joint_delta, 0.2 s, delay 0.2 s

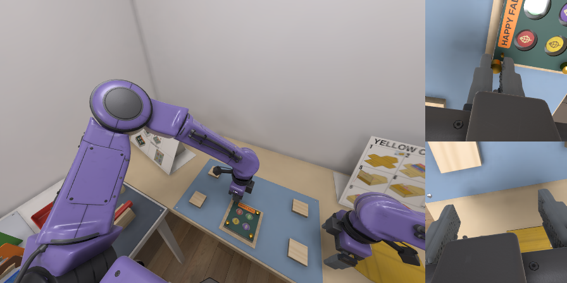R joints 154 50 21 131 -49 -69 -14, 386 -249 72, 0 0 -100, 100 -9 0, 94. L joints 133 12 43 108 -34 -60 -16, 439 53 58, 0 0 -100, -100 10 0, 13. Torso joints 718. Base. Camera 129 32 590, 71 29 -64, 38 -92 0

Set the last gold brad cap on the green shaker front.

R501500500500500499500500 L507497504514501506511487 B500500500
